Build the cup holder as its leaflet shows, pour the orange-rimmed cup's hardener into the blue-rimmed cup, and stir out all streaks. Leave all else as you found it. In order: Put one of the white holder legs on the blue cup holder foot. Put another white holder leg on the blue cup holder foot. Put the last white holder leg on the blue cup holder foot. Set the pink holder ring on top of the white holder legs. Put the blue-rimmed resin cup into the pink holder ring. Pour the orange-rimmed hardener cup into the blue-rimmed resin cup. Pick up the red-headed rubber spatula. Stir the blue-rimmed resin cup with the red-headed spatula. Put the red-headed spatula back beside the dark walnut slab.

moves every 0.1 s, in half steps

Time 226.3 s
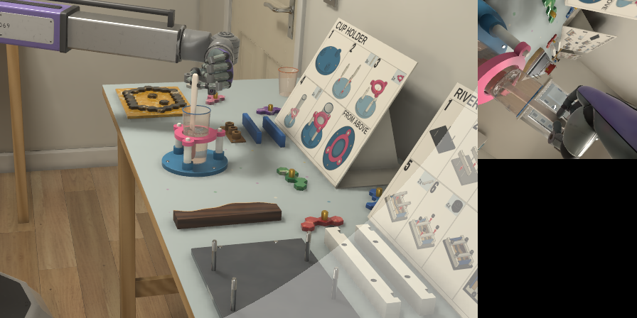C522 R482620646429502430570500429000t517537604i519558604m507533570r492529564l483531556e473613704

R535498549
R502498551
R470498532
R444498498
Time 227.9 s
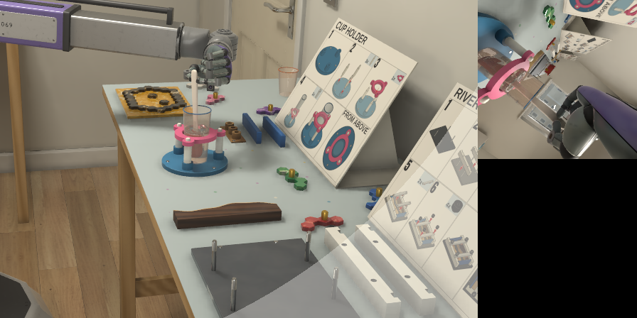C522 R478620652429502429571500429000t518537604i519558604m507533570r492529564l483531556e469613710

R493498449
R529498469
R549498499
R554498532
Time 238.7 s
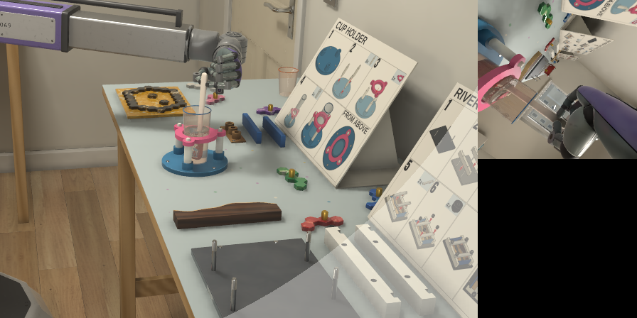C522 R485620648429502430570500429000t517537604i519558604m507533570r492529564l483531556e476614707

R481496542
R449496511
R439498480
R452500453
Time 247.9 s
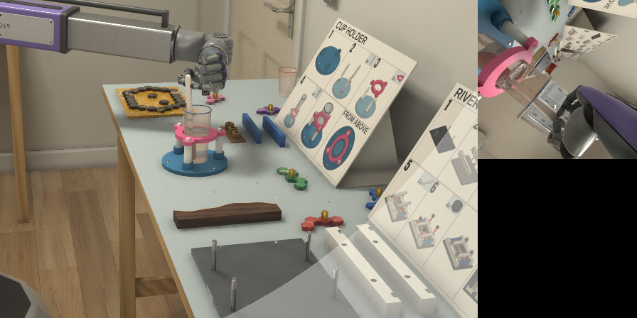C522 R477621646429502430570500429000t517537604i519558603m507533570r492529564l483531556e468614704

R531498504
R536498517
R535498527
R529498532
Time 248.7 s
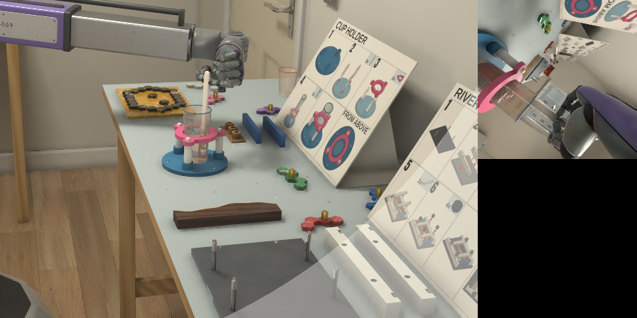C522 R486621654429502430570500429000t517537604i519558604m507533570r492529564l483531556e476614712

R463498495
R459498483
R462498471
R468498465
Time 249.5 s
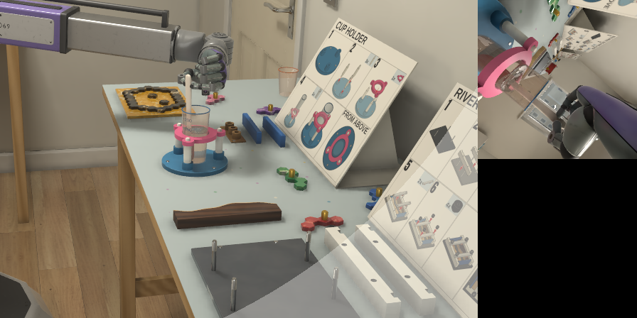C522 R477621646429502430570500429000t517537604i519558604m507533570r492529564l483531556e468614704

R531498504
R538498516
R535498527
R529498532
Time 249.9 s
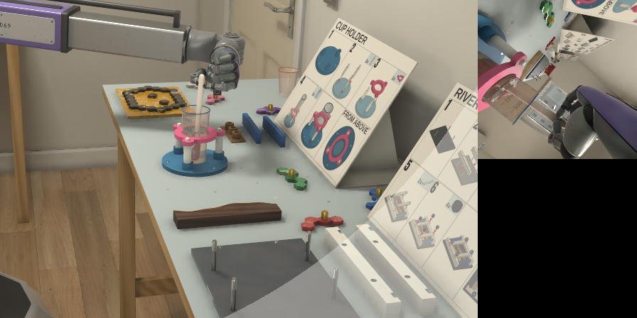C522 R484621648429502430570500429000t517537604i519558604m507533570r492529564l483531556e475614706

R514498535
R502498533
R486498521
R473498510
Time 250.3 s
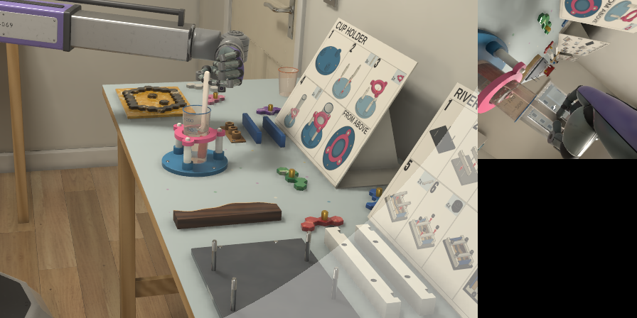C522 R486621654429502430570500429000t517537604i519558604m507533570r492529564l483531556e476614711

R464498497
R459498483
R462498471
R468498465
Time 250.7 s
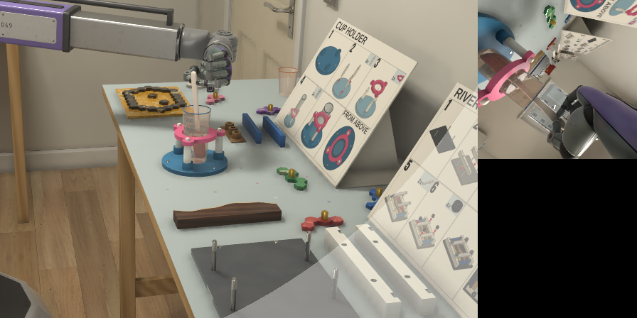C522 R479621652429502429571500429000t518537604i519558604m507533570r492529564l483531556e469614709

R479498466
R494498467
R510498476
R522498486
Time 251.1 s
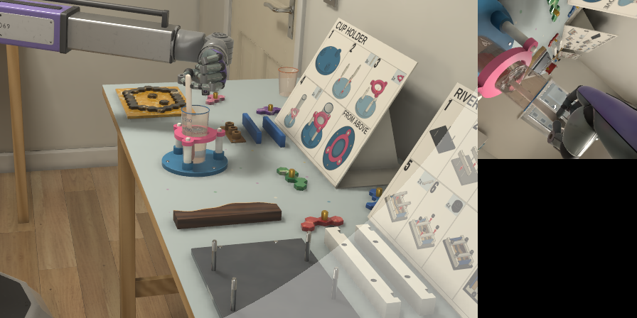C522 R477621646429502430570500429000t517537604i519558604m507533570r492529564l483531556e468614704

R531498504
R535498515
R535498527
R529498532
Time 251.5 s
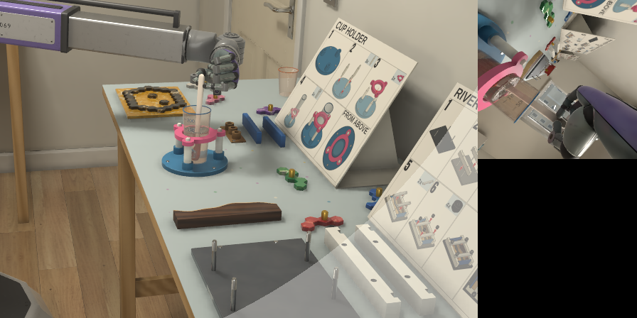C522 R483621647429502430570500429000t517537604i519558604m507533570r492529564l483531556e475614706

R517498536
R502498533
R485498522
R472498511
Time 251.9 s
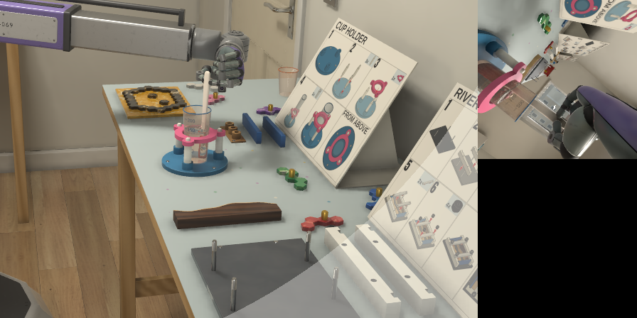C522 R486621654429502430570500429000t517537604i519558604m507533570r492529564l483531556e476614711

R464498497
R459498483
R462498471
R468498465
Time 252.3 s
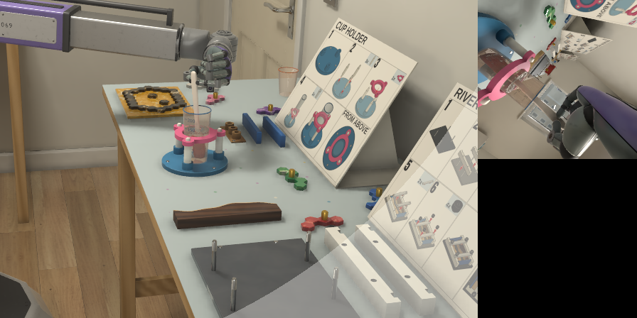C522 R479621653429502429571500429000t518537604i519558604m507533570r492529564l483531556e469614710

R488498470
R505498479
R510498488
hold
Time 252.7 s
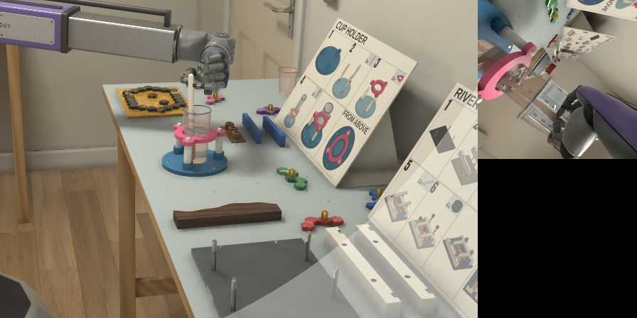C522 R478621647429502430570500429000t517537604i519558604m507533570r492529564l483531556e469614706

R499498498
hold
hold
hold
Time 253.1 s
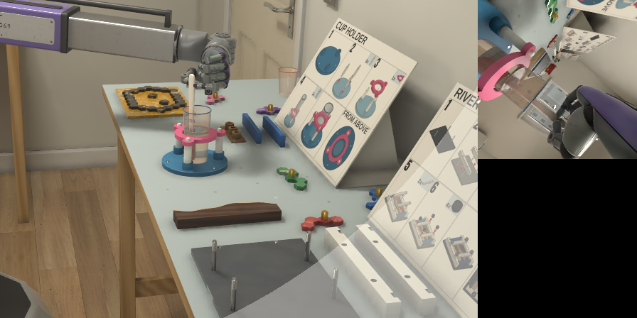C522 R478621647429502430570500429000t517537604i519558604m507533570r492529564l483531556e469614706

hold
hold
hold
R502498490
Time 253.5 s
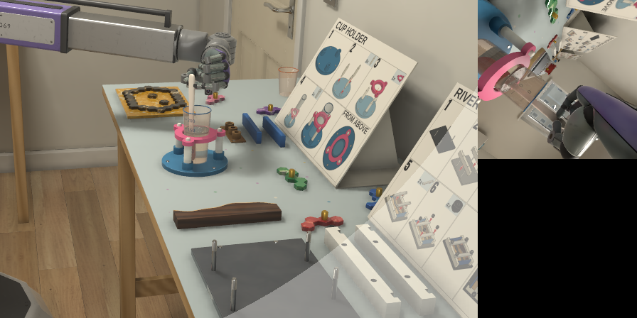C522 R478621647429502430570500429000t517537604i519558604m507533570r492529564l483531556e469614706

R508498485
R521498493
R532498513
R535498527
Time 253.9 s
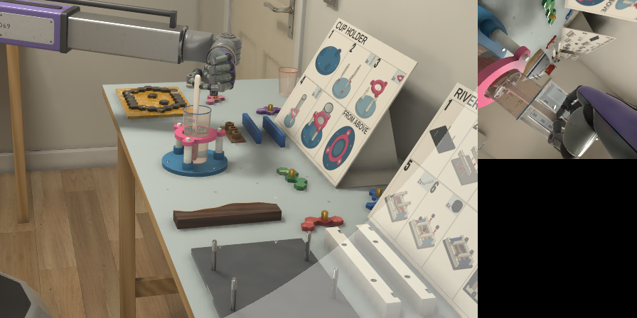C522 R482621647429502430570500429000t517537604i519558604m507533570r492529564l483531556e473614705

R529498532
R516498534
R502498533
R485498522
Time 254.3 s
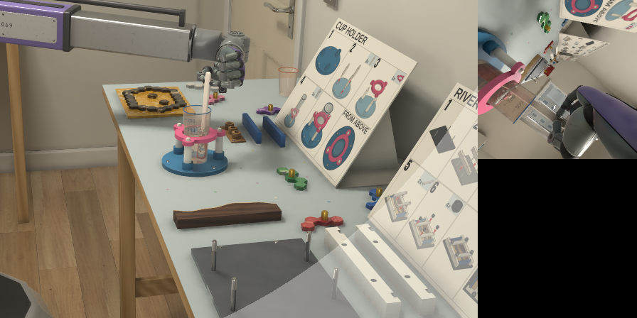C522 R486621653429502430570500429000t517537604i519558604m507533570r492529564l483531556e477614711

R472498511
R463498495
R459498483
R462498471
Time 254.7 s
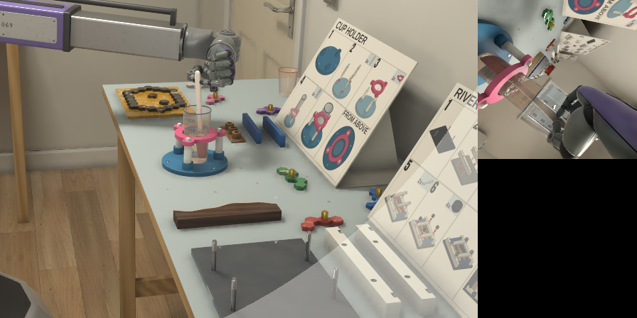C522 R481621654429502429571500429000t518537604i519558604m507533570r492529564l483531556e471614711

R468498465
R480498463
R494498467
R510498476
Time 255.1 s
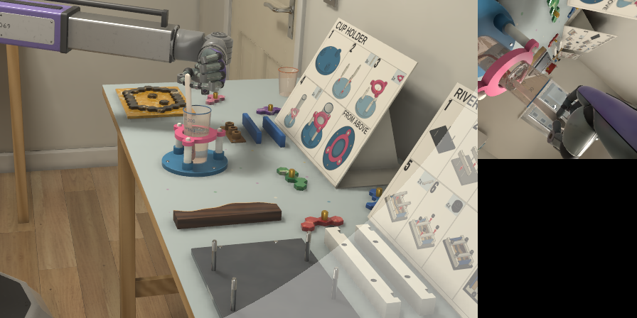C522 R477621647429502430570500429000t518537604i519558604m507533570r492529564l483531556e467614705

R521498489
R531498504
R536498517
R535498527
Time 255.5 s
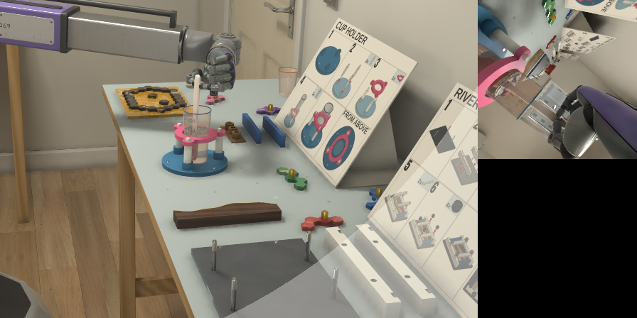C522 R481621646429502430570500429000t517537604i519558604m507533570r492529564l483531556e473614705

R529498532
R516498534
R502498533
R485498522i501494496
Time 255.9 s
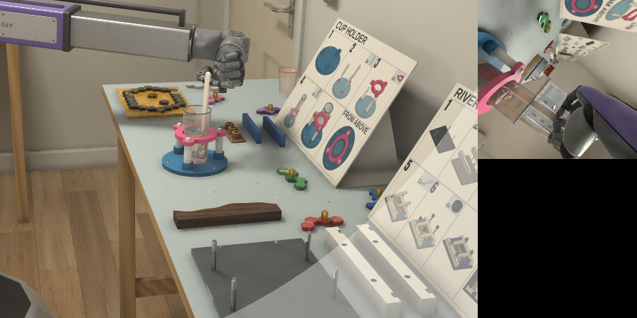C522 R486621652429502430570500429000t517537604i519558604m507533570r492529564l483531556e477614711

R473498510
R463498495
R459498483
R460498472
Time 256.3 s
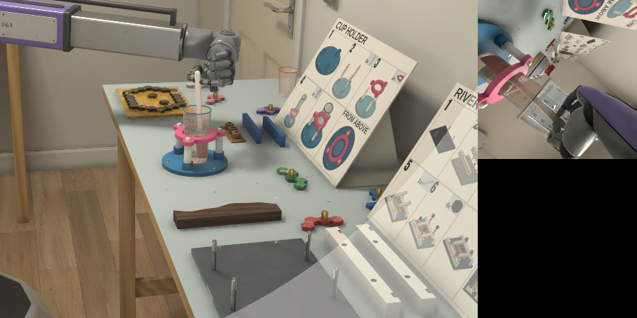C522 R480621653429502429571500429000t518537604i519558604m507533570r492529564l483531556e471614711

R468498465
R480498463
R494498467
R510498476
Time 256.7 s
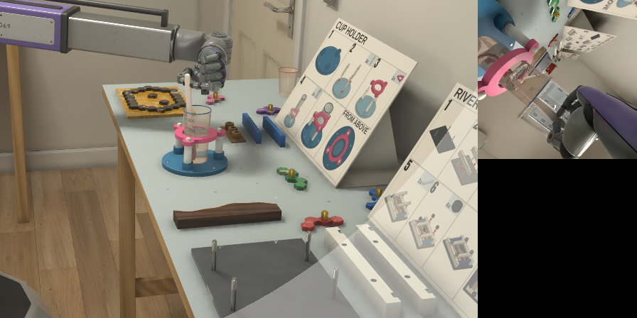C522 R476621647429502430570500429000t518537604i519558604m507533570r492529564l483531556e467614705

R523498488
R531498504
R536498517
R535498527
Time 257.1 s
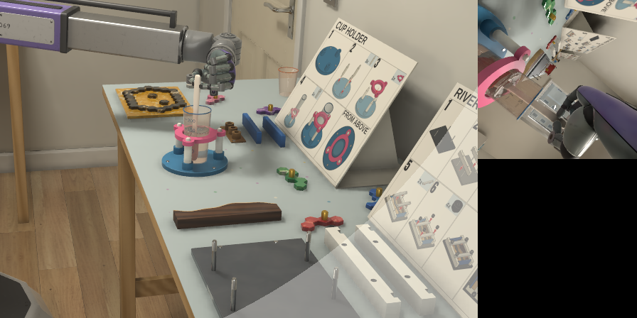C522 R482621647429502430570500429000t517537604i519558604m507533570r492529564l483531556e473614705

R529498532
R516498534
R502498533
R485498522
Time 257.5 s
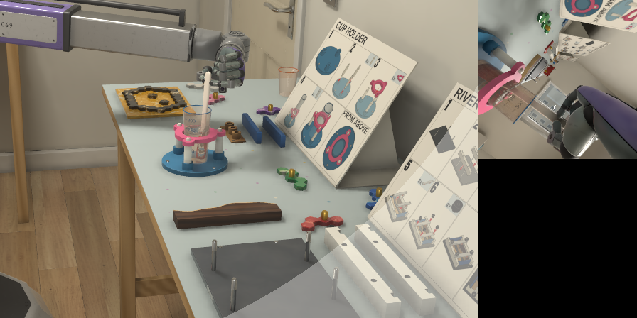C522 R486621653429502430570500429000t517537604i519558604m507533570r492529564l483531556e477614711

R473498510
R463498495
R459498483
R460498472
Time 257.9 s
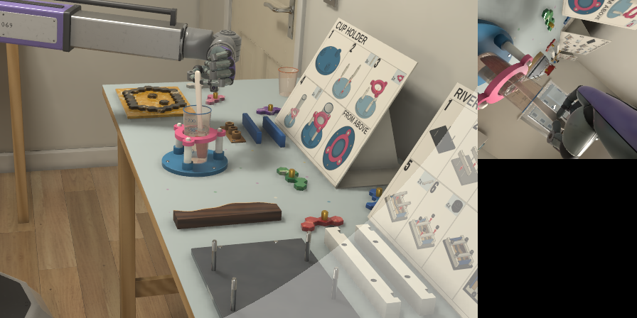C522 R481621654429502429571500429000t518537604i519558603m507533570r492529564l483531556e471614711

R468498465
R480498463
R494498467
R510498476
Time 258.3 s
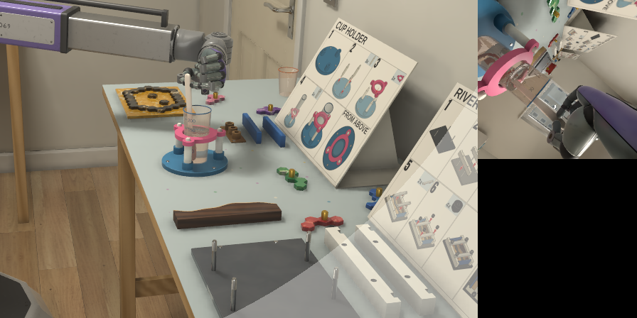C522 R476621647429502430570500429000t518537604i519558603m507533570r492529564l483531556e467614705

R523498488
R531498504
R536498517
R535498527
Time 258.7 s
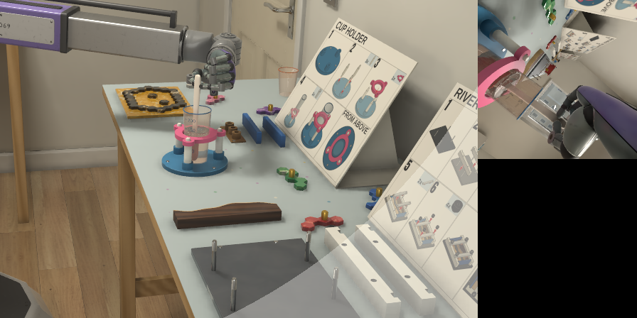C522 R482621647429502430570500429000t517536604i519558604m507533570r492529564l483531556e473614705

R529498532
R514498535
R501498531
R486498521
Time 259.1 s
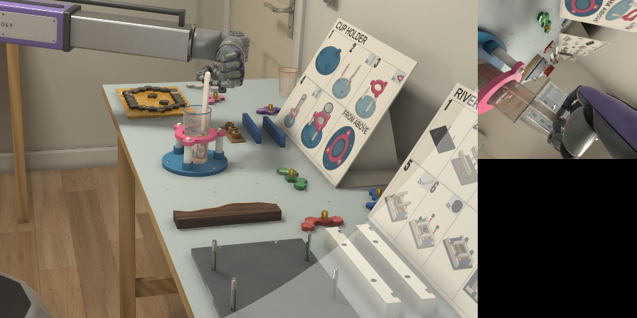C522 R486621653429502430570500429000t517537604i519558603m507533570r492529564l483531556e477614711

R473498510
R464498497
R459498483
R460498472
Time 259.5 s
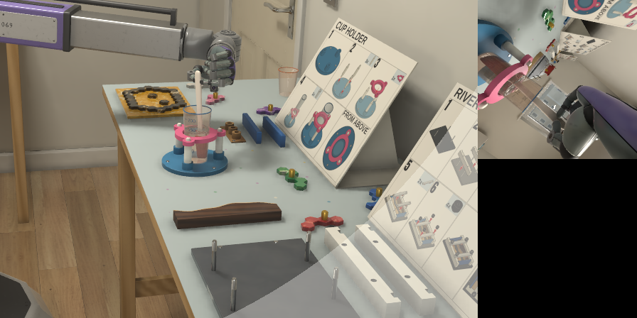C522 R480621653429502429571500429000t518537604i519558603m507533570r492529564l483531556e471614711

R468498465
R486498469
R505498479
R510498490
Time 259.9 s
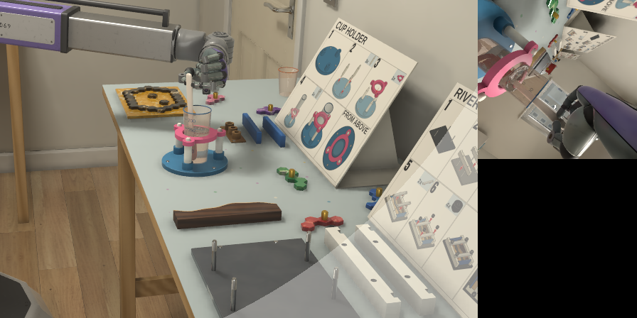C522 R477621648429502430570500429000t518537604i519558603m507533570r492529564l483531556e468614706

hold
hold
hold
hold
